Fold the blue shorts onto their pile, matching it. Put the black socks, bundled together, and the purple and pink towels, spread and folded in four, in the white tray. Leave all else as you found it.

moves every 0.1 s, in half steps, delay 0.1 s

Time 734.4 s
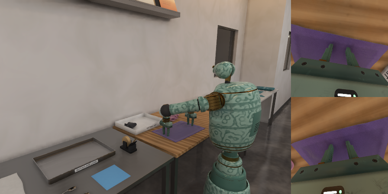C512 R616669696500600499565500424040e688614695 L547669637500600500435500576036e540591569

R500504500
R500506500
hold
R500504500
hold
hold
hold
hold
hold
L500504500
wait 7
R500506500 L500506500
hold
R500504500
L500504500
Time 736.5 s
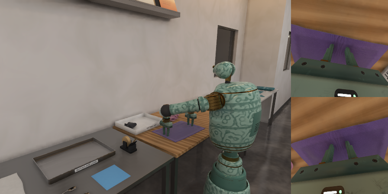C512 R616670696500600499565500424037e688614695 L547669637500600500435500576036e541591569

hold
hold
R500506500 L500506500
hold
R500504500
L500504500
hold
hold
R500506500 L500506500
hold
R500504500
hold
hold
R500506500
L500504500
hold
R500504500
L500506500
hold
R500506500
hold
L500504500
hold
R500504500 L500506500
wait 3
R500506500500500500496 L500504500500500500497
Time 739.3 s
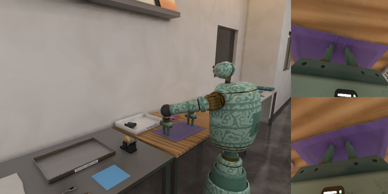C512 R616670696500600499565500424037e688614695 L547669637500600500435500576036e541591569

hold
hold
hold
R500504500500500500497 L501506498500500500497
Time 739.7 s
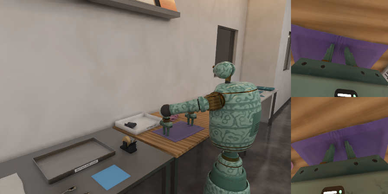C512 R616670696499600499565500424033e688614695 L547669637500600500435500576033e541591569

hold
R500506500500500500497 L498506499500500500497
hold
R501504498500498500497 L499504497500500500497
